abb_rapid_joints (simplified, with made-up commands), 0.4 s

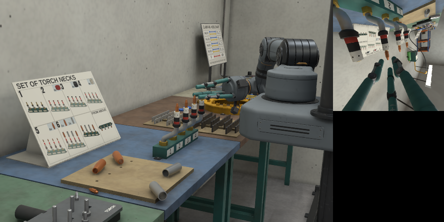R joints 85 -21 83 58 18 132 135, 450 -342 199, 61 79 -5, -68 49 -54, 30. Torso joints 887. Base. Camera -125 1228 475, 40 -89 -21, -91 -42 3
MoveAbsJ [85.4,-20.6,83.0,58.1,18.5,131.5,134.7], v10, fine, tool0;
g_MoveTo 30.3;
Set_torso [886.9];
Set_base [0.0,0.0,0.0];

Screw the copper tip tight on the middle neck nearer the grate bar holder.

MoveAbsJ [90.2,-28.4,71.9,66.6,23.4,116.7,133.3], v150, fine, tool0;
Set_base [0.0,-0.1,0.0];
